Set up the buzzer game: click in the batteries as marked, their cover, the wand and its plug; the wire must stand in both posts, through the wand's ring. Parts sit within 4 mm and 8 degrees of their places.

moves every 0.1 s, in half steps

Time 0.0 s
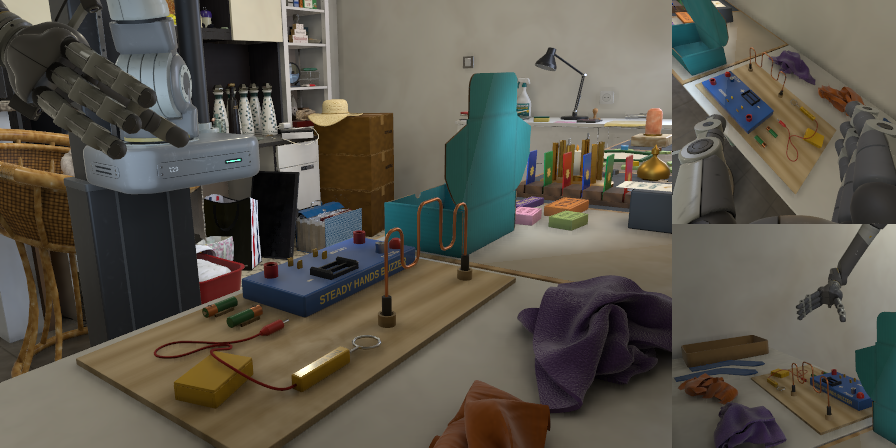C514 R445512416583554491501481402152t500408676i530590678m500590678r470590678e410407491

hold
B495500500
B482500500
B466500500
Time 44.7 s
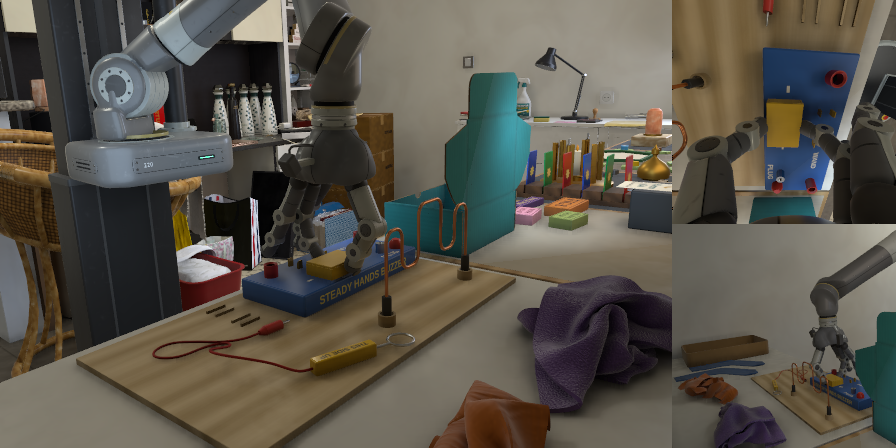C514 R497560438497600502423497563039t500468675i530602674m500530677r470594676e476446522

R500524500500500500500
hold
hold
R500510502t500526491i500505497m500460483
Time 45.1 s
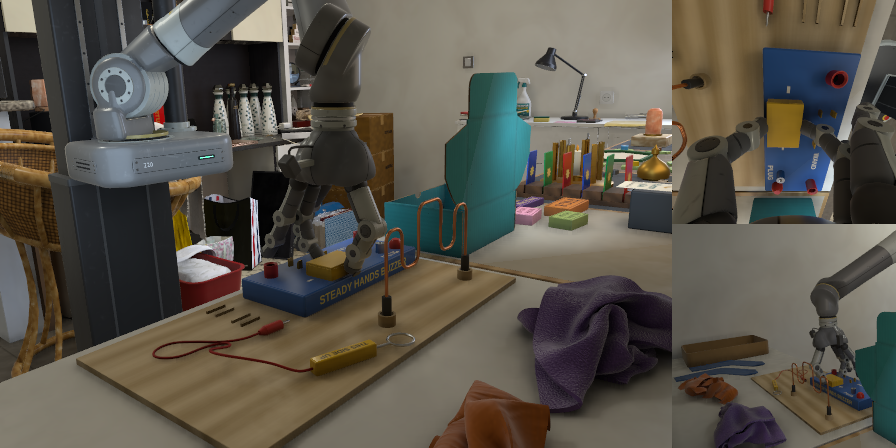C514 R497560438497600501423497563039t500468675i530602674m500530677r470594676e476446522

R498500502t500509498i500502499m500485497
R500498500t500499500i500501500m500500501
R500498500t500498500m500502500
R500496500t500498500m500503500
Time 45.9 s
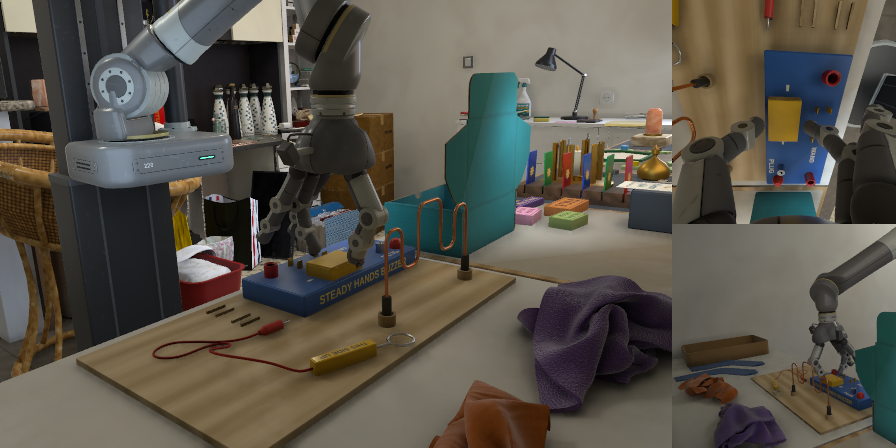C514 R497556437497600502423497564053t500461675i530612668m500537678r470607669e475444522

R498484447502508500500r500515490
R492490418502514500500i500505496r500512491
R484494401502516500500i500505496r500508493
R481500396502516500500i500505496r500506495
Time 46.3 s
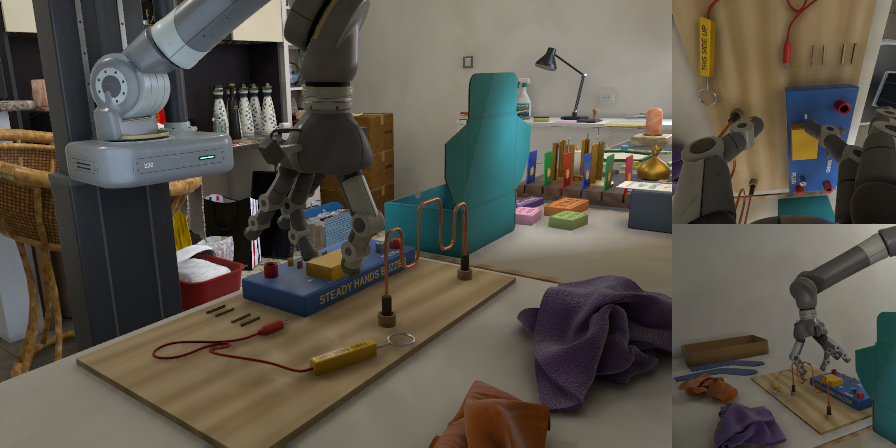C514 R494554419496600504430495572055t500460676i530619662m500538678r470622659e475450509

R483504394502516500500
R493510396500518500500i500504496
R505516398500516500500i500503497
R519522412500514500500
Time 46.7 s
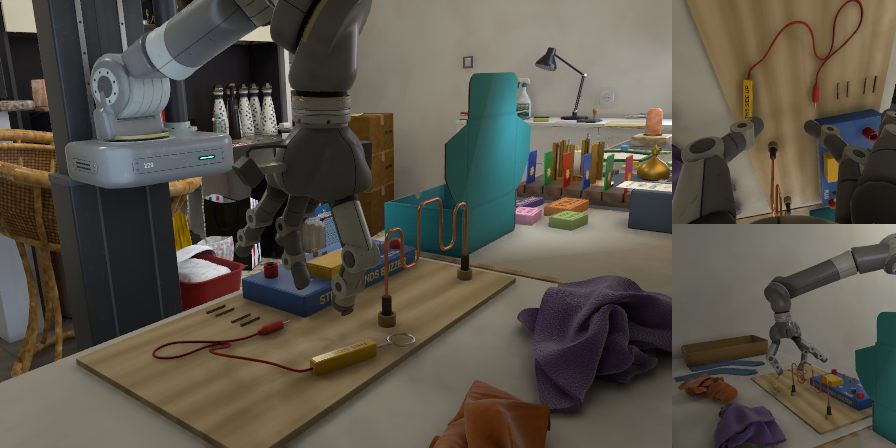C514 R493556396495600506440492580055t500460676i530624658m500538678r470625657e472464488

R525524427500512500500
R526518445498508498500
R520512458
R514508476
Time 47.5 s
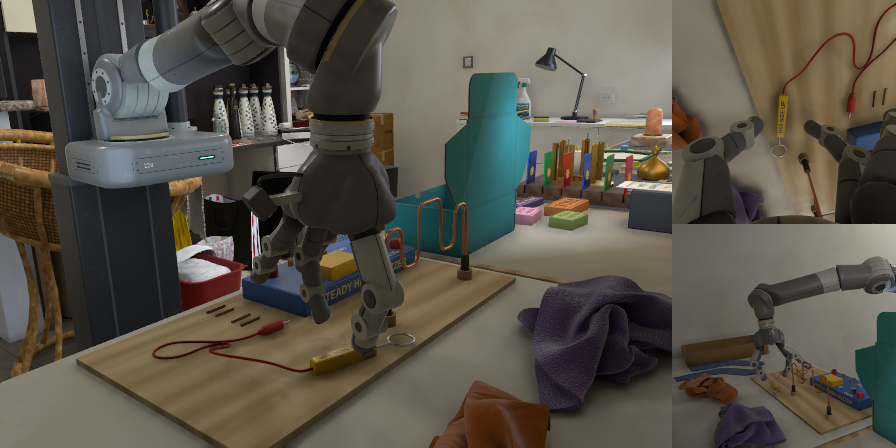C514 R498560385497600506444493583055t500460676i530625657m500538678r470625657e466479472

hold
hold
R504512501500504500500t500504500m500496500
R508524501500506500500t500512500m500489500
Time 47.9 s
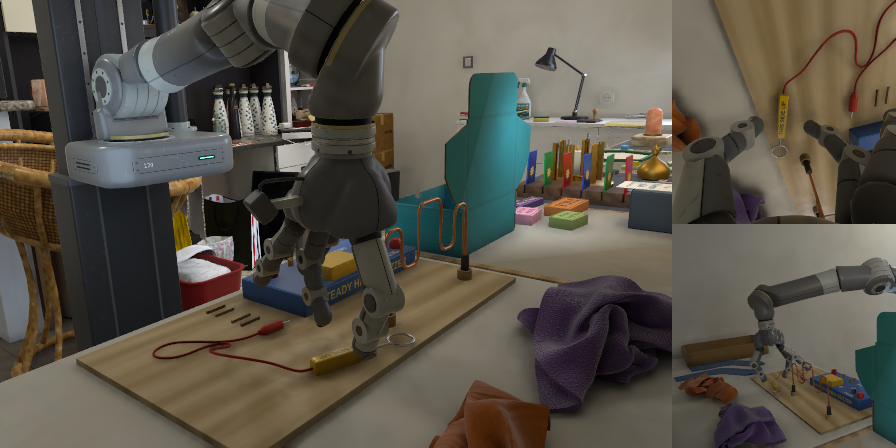C514 R499562385496600506446493584052t500461676i530625657m500536678r470625657e466480472

R504530499m500489500
R502524500t500512500m500489500
R500516500t500504499i500499501m500494499r500499501
R500510500t500515495i500494505m500478492r500494505
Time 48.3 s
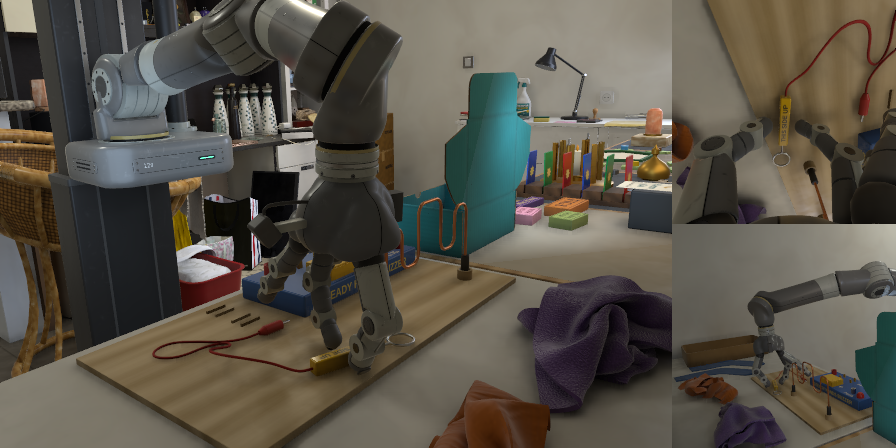C514 R499567385496600506446493584028t500473675i530624657m500524677r470624657e466483471

R500506500t500502500i500500501m500497500r500501500
Rt500513496i500497503m500482494r500497503
Rt500497502i500503497m500508504r500503497
Rt500497502
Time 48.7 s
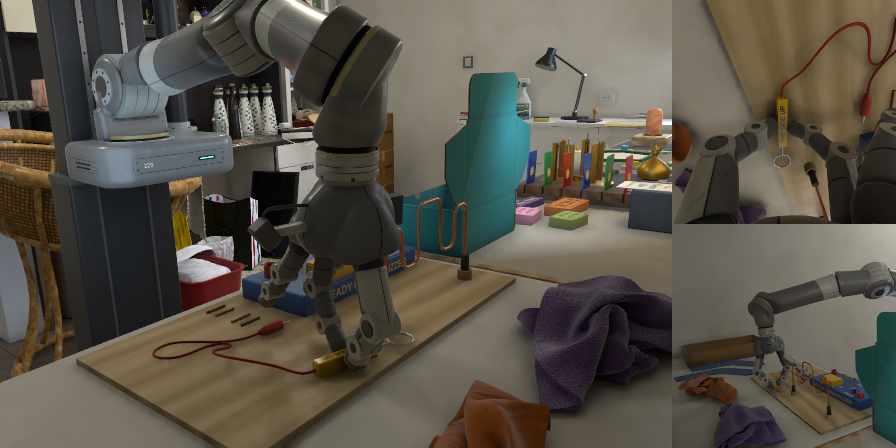C514 R499567385497600506446493584014t500479674i530622659m500516676r470622659e466483471

Rt500495503m500510504
Ri500505496m500505502r500505496
Rt500502501i500505496m500497501r500505496
Rt500505500m500494500
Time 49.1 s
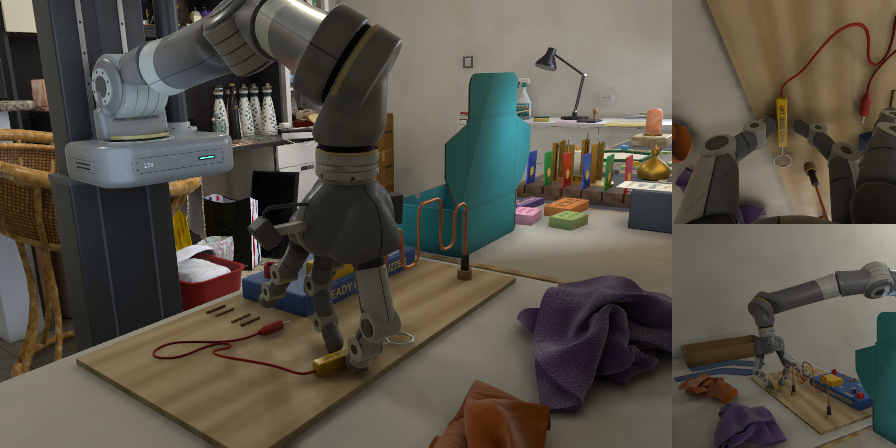C514 R499567385497600506446493584021t500477676i530623659m500521679r470623659e466483471

hold
Rt500506500m500494500
Rt500505500m500494500
Rt500505500m500494500
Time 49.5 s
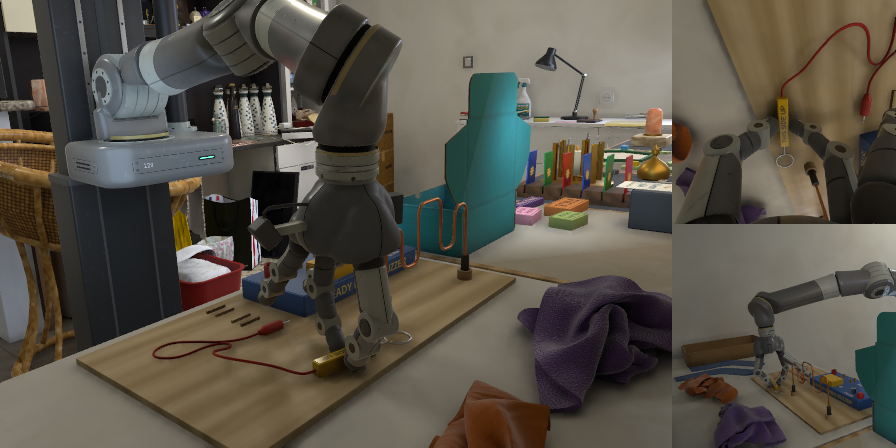C514 R500567385497600506446493584011t500481676i530624657m500516679r470625657e466483471

Rt500506498m500490496
Rt500518491i500497503m500473485r500496503
Rt500529484i500493506m500458473r500493506
Rt500531482i500492506m500455470r500493506
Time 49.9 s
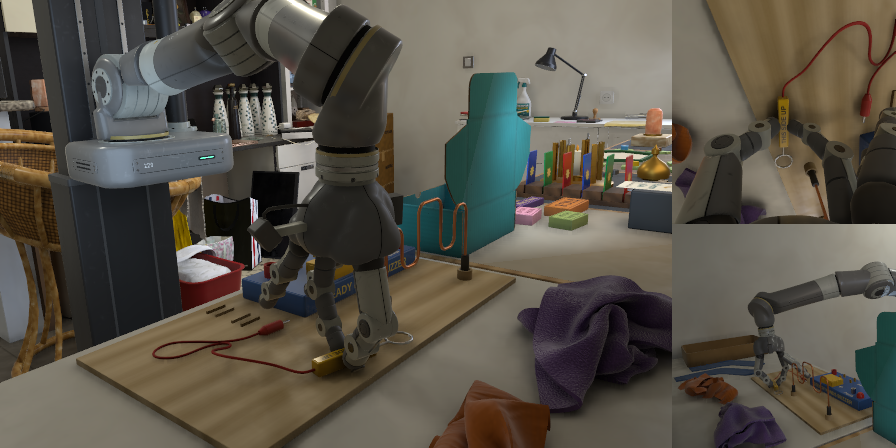C514 R499567385497600506446493584007t500483675i530620661m500514678r470620661e466483471

Rt500531483i500492506m500455470r500492506
Ri500492506r500492506
Ri500492505m500454470r500492506
Rt500530484i500492505r500492505
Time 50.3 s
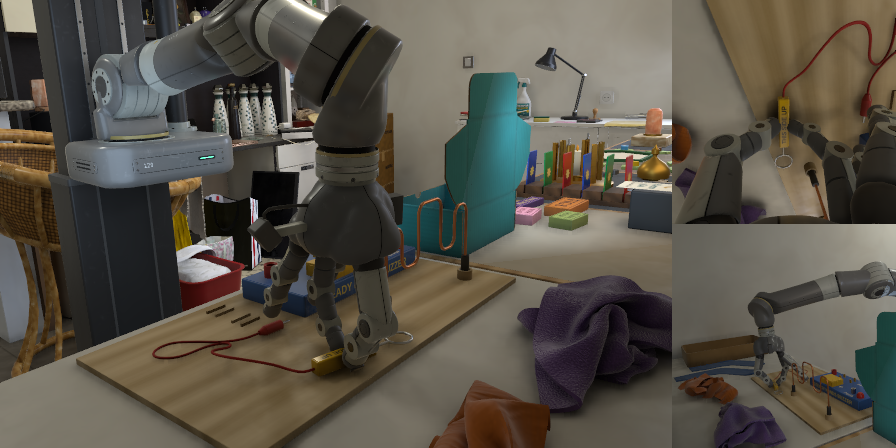C514 R499567385497600506446493584007t500484675i530610668m500514678r470611668e466483471

Ri500492505r500492505
R500498500i500492505r500493504
R500490500i500492505r500493504
R498478500500496500500i500493504r500494503
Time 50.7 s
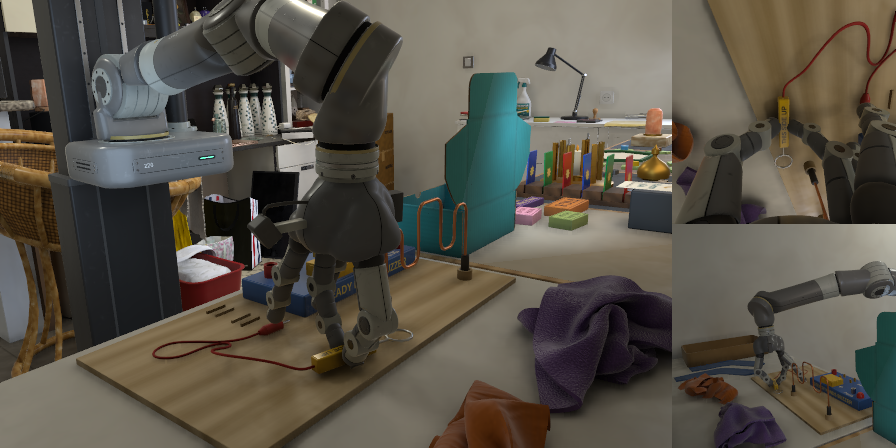C514 R499566385496600506446493584007t500484675i530601674m500514678r470602673e466483471

R489462504500474500500
R480452513500450500500r500496502
R471452522500432500500
R466458527500420502500i500498500r500496501
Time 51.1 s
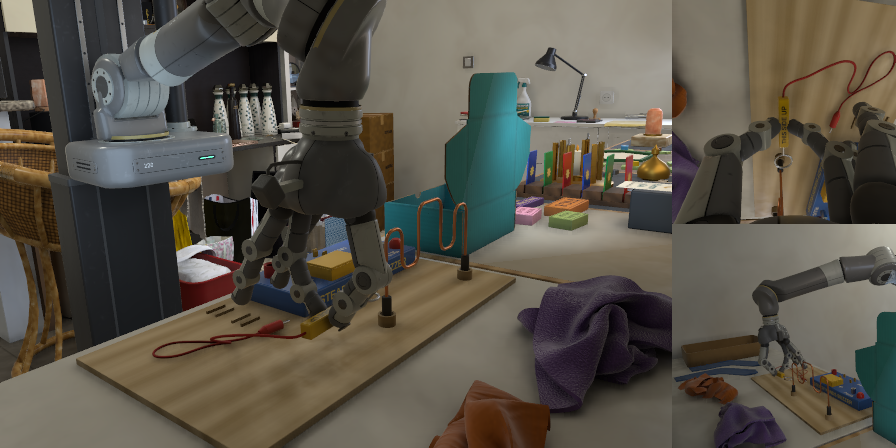C514 R494556388495600504417494555007t500484675i530598675m500514678r470598675e467472476

R462470537500416502500
R459482545500416500500
R459492547502416502500i500498501r500499500e491428547
R461496549502416502500e485432544
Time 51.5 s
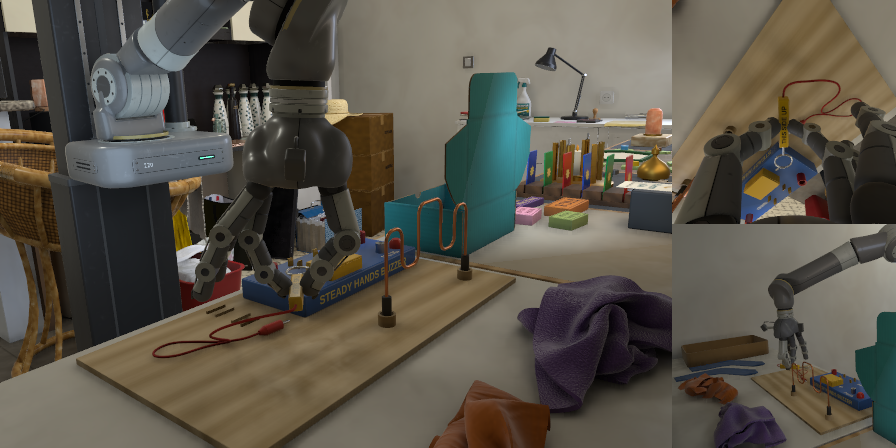C514 R485553397493600499400493493007t500484675i530595676m500514678r470594676e466454487

R464498551500416502500
R468498554500416502500
R477498559502416502500
R489500561502418502500
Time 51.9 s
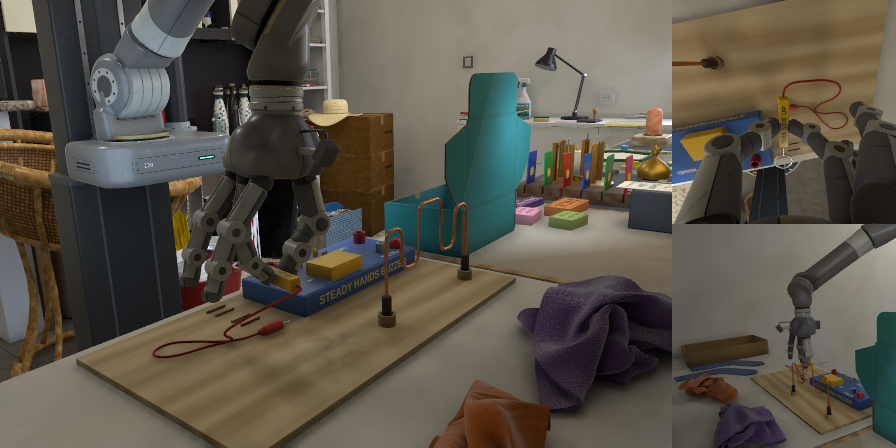C514 R480553410495600495425493434007t500484675i530594676m500514678r470594676e459438495

R499498563502418500500
R507498562502416500500
R512500558500416500500
R518502559500418500500
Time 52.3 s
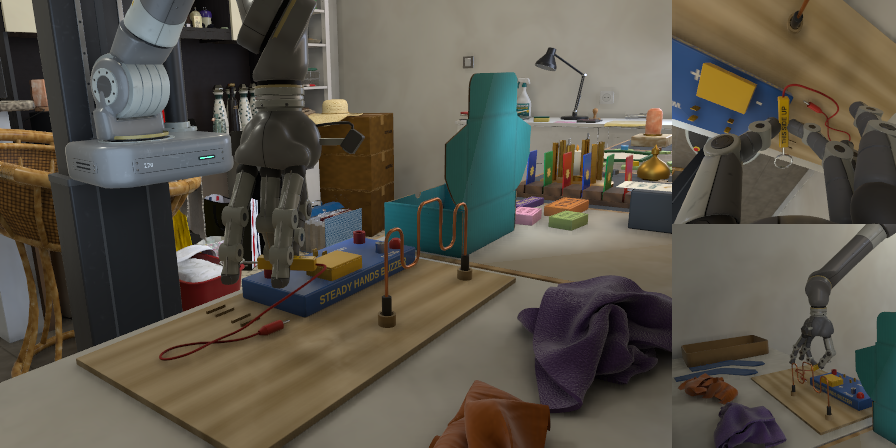C514 R482553423499600493481493402006t500484675i530594676m500514678r470594676e450428501

R517500561502418502500
R517500561502416502500
R516500559500416500500
R514502559500418500500
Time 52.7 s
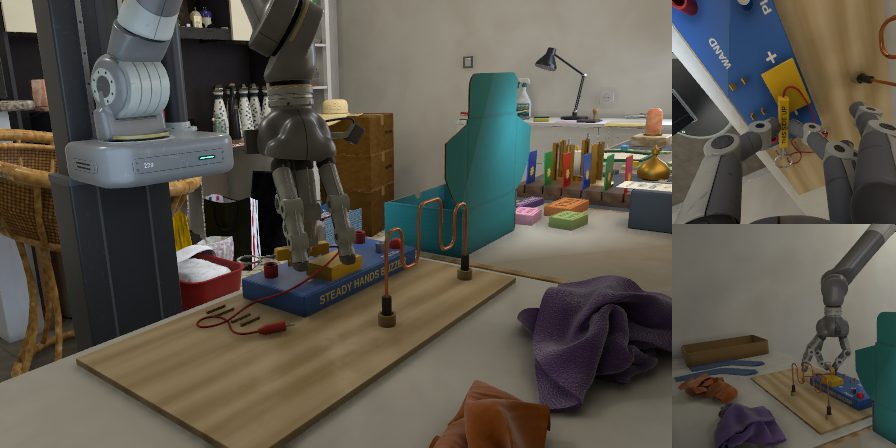C514 R485553435503600493537492407006t500484675i530594676m500514678r470594676e443421504

R508504554502426500500
R505504547502438500500
R502504545502460500500
R500502540502480500500
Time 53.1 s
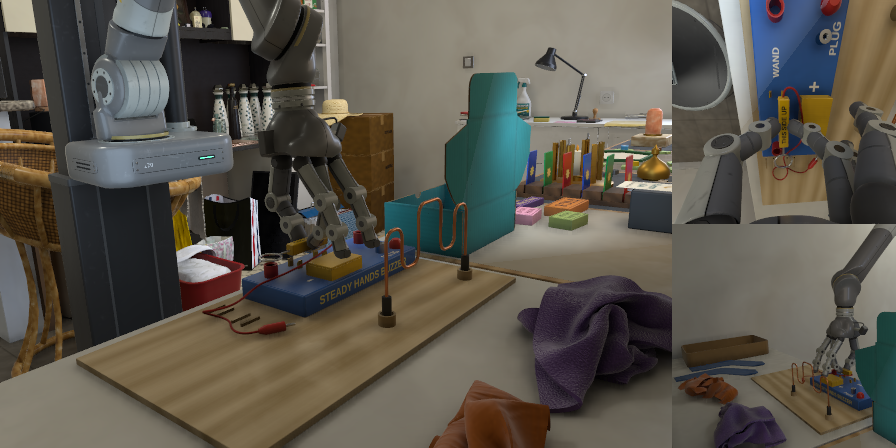C514 R487554447505600495575493435006t500484675i530594677m500514678r470594676e438418506

R500504526
hold
R500502500500500500500
hold
hold
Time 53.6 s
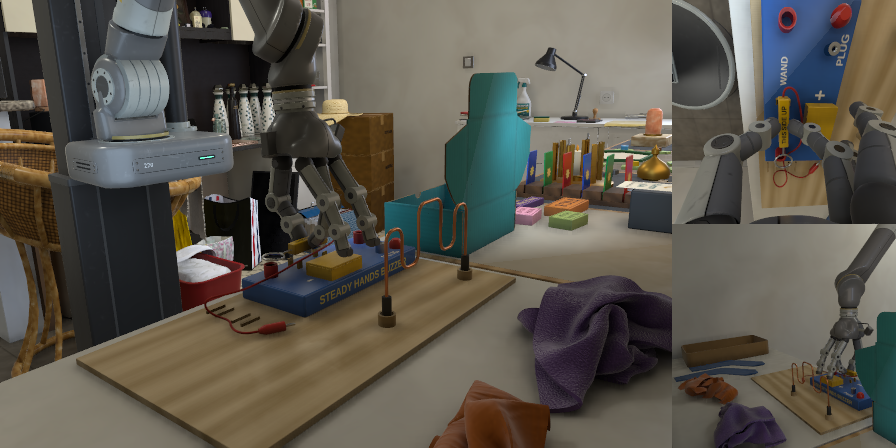C514 R487555450505600495577493436006t500484675i530594677m500514678r470594676e437417507

hold
R498504498500504498500t500531483m500452467
R496508497500508498500
R496512497500508500500
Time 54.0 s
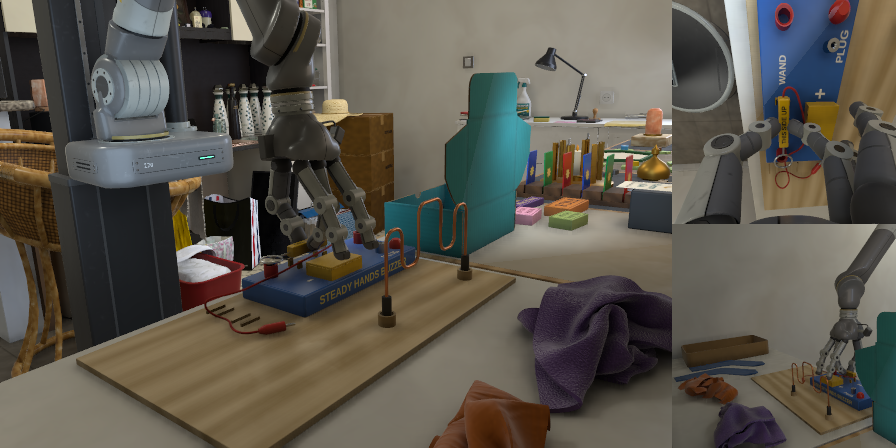C514 R486556449506600495574492433006t500484675i530594677m500514678r470594676e437417507

R498514500
R500516502
R500514500
R500514500t500532482m500451466
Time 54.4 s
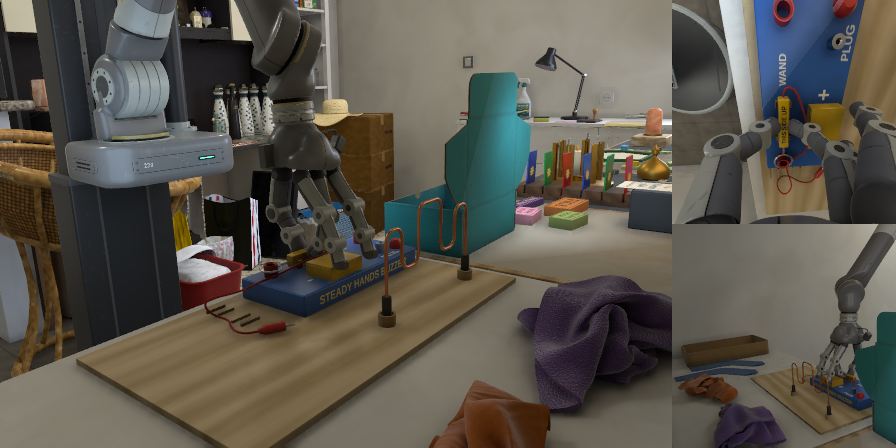C514 R486559449505600495574493433006t500484675i530594676m500514678r470594676e439419505

R500514500
R500514500
R500518500
R500522500
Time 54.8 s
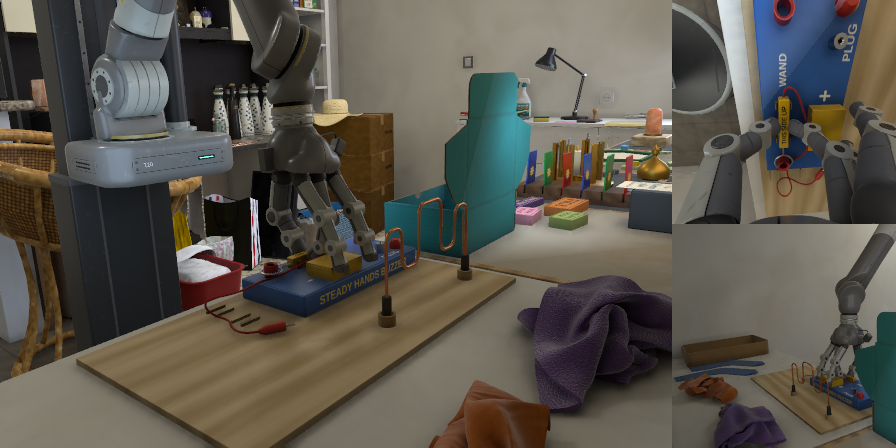C514 R486560449506600495574492433006t500484675i530594677m500514677r470594676e440419505

R500528500
R500528500
hold
hold
R500534500
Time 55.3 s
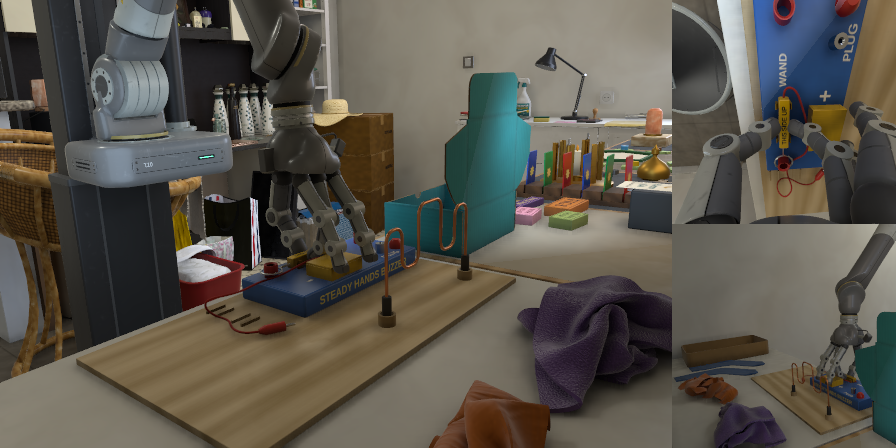C514 R486560449506600495574492433006t500484674i530594677m500514677r470594676e440419505

R500538500
R500538500
hold
Rm500452468
hold
R500538500
R500542500
R500546500
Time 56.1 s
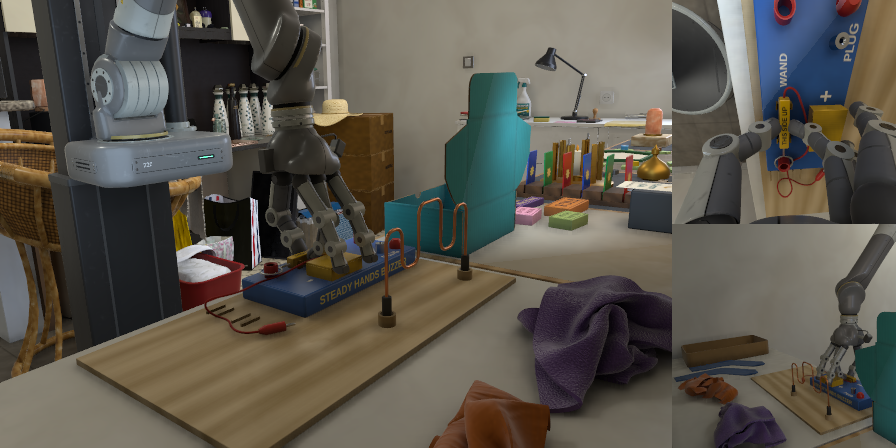C514 R486561449506600495574492433006t500485673i530594677m500514677r470595675e440420504

hold
hold
R502522498t500530485i500501500m500452469r500499501
R502504498t500522490i500508496m500462479r500507497
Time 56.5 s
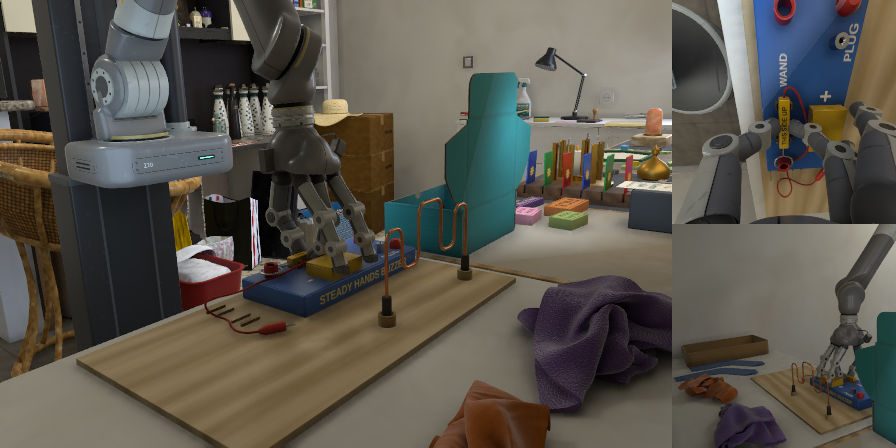C514 R486560449505600495574493433006t500484674i530595676m500514677r470595676e440420504

R500500500t500507498i500517491m500485494r500515492
R500500500t500496502i500522486m500503501r500522487
R500494500t500495501i500516490m500506501
R500490500t500495501i500515488m500506501r500514490
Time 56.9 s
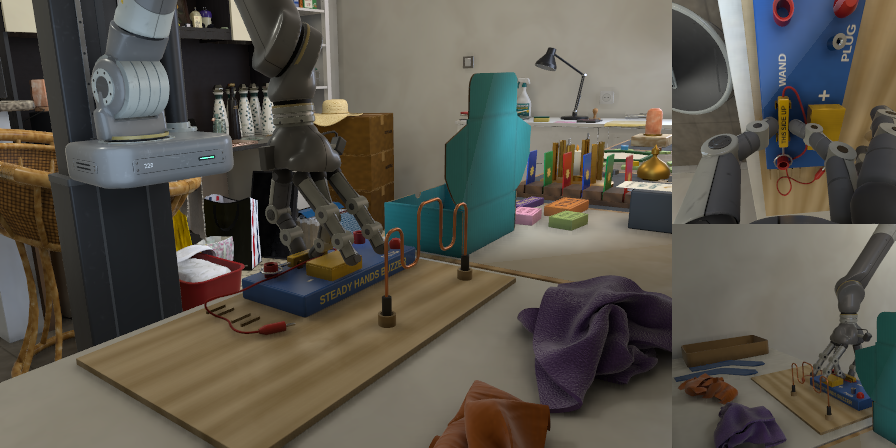C514 R486559449505600495574493433014t500480675i530616664m500518678r470616664e439419505

R500492500i500510492r500510492
R500496500t500499500m500501500
hold
Rm500499500
Rt500504500m500496500
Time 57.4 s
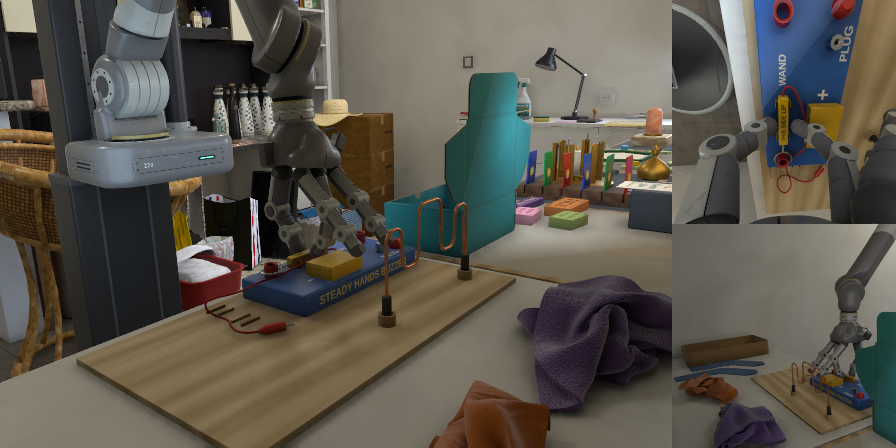C514 R486558449506600495574493433018t500478676i530625657m500520678r470624657e439418506

Rm500495500
Rt500504500m500495500
Rt500504500m500495500
Rt500499500m500498500
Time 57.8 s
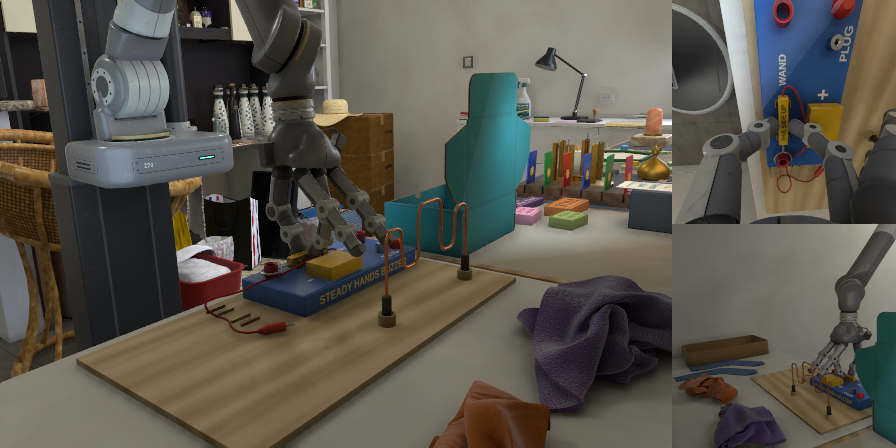C514 R486558449506600495574493433010t500482676i530625657m500515679r470624657e439418506

Rt500512495i500497503m500481491r500497503
Rt500524488i500493506m500464479r500493506
Rt500534481i500493506m500453467
Rt500531483i500492506m500456471r500492506
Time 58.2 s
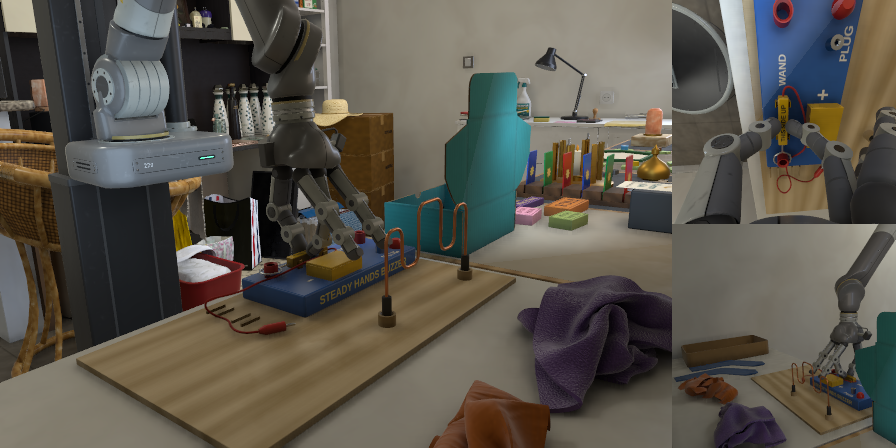C514 R486558449506600495574493433005t500484675i530619662m500512677r470619662e439418506

Rt500527486i500492506m500460475r500492506
Rt500524488i500492506m500465479r500492506
Rt500517491i500492505m500470482r500492505
Ri500493504m500469481r500493504
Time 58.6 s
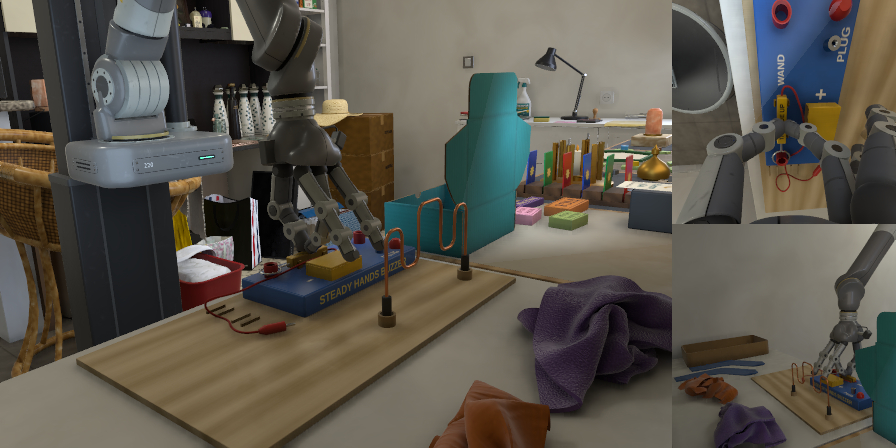C514 R487557449506600495574492433000t500490672i530609669m500507675r470609669e438418506

Rt500496503i500514489m500500501r500514489
R495512503t500509497i500512492m500481491r500512492
R495518503t500520490i500503498m500465478r500503498
R495526503t500526485i500493505m500457469r500493505
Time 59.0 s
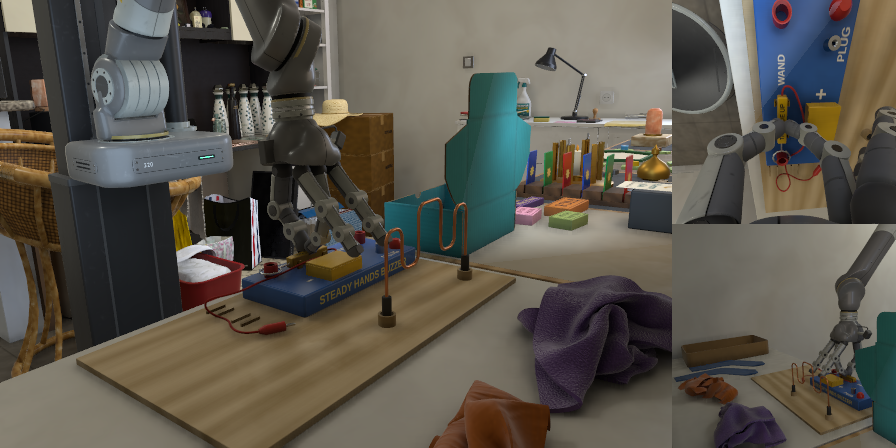C514 R486557449506600495574492433000t500491672i530617664m500508675r470616664e438418506

R497532504i500492506m500457470r500492506
R497532504i500492505r500492505
Ri500492505r500492505
Ri500492505r500492505
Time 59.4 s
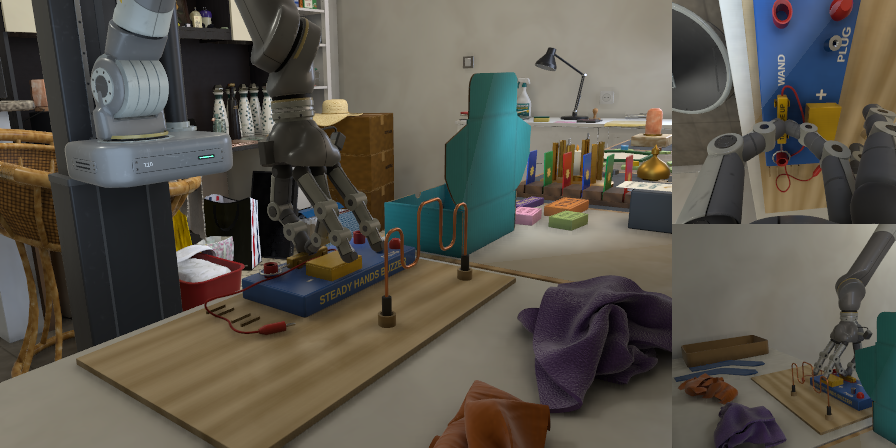C514 R486558449506600494574492433000t500491672i530608670m500508675r470608670e439418506

Ri500492505r500492505
R495528503t500524486m500458471
R495514503t500516491i500502499m500468481r500502498
R495496503t500500499i500513491m500492496r500513492
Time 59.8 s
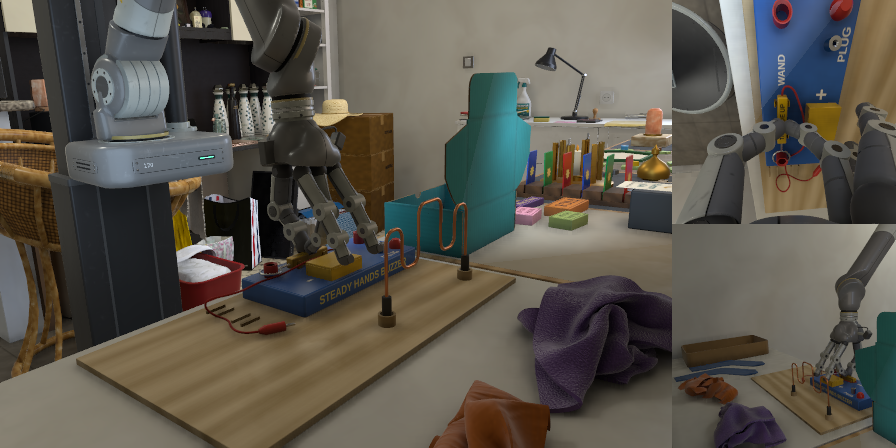C514 R486558449506600495574492433000t500491672i530601674m500508675r470601674e438418506

R495484503t500488503i500519487m500510502r500523484
R494474499t500487504m500513503r500519486
R481474477505500505500i500513490m500512503r500510492
R470480459510500512500r500504496
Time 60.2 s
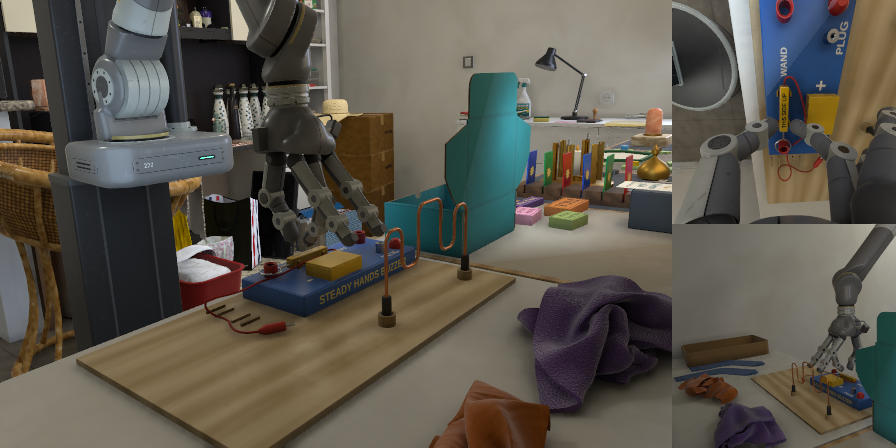C514 R483553446503600498574496433016t500479676i530622659m500519678r470622660e436417506

R479490467r500504496
R494498489r500503497
Rt500499500r500505496
hold
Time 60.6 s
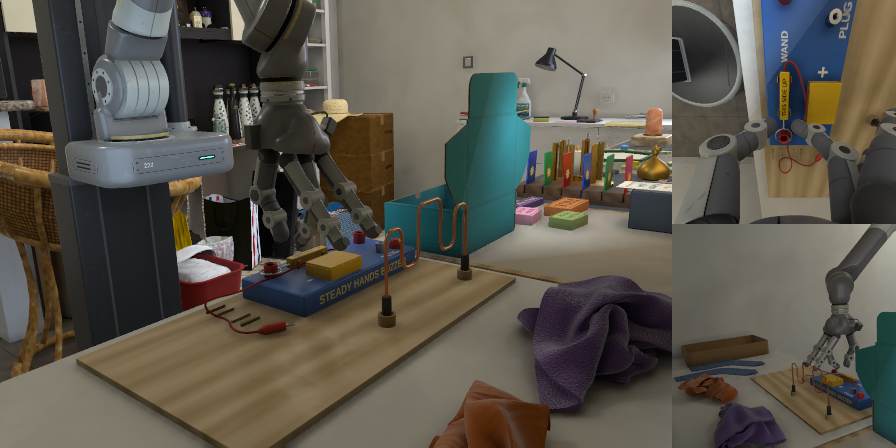C514 R481552444501600500574499433019t500478676i530624657m500520678r470623658e436418504

Rt500499500m500501500
Rt500490503m500511503
Rt500467507m500533506r500500499
Rt500444504m500554503r500499501
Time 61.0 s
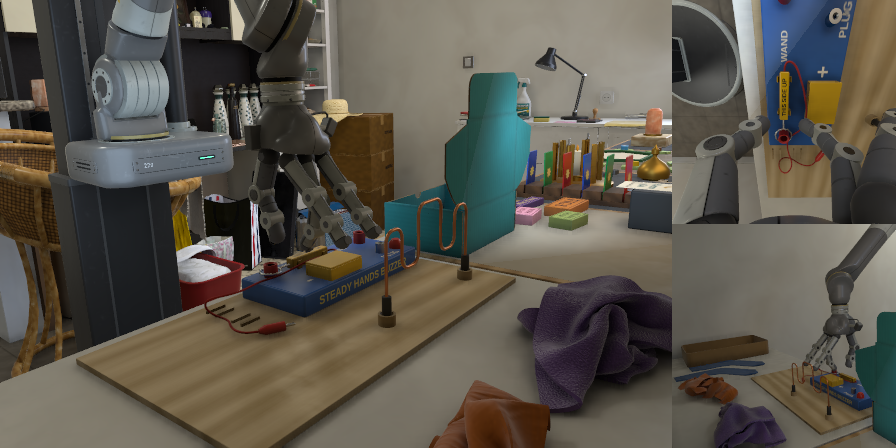C514 R481552444501600500574499433055t500461681i530624657m500540683r470625656e437418504

Rt500444499m500558497
Rt500456493m500541494
Rt500474493
hold
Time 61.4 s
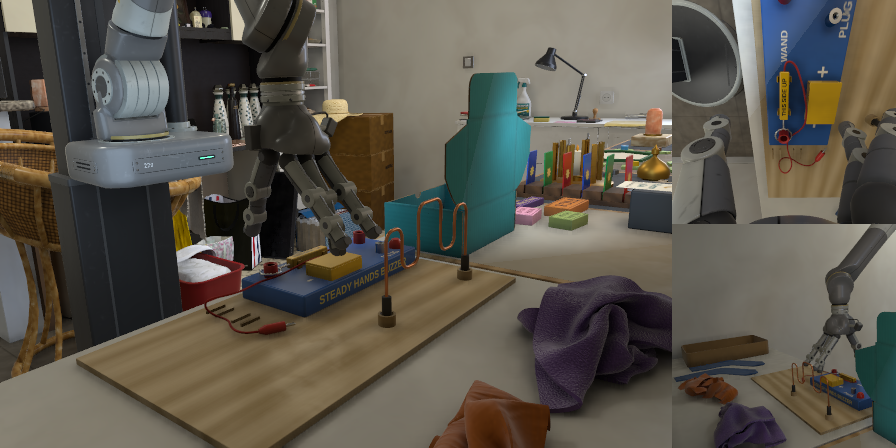C514 R481552444501600500574499433152t500410677i530624657m500589679r470625657e437418504

hold
R491500495500520502500t500503499m500497499
R484500488497544504500t500512499m500489499
R477500480495562505500t500511499m500489499e522504515
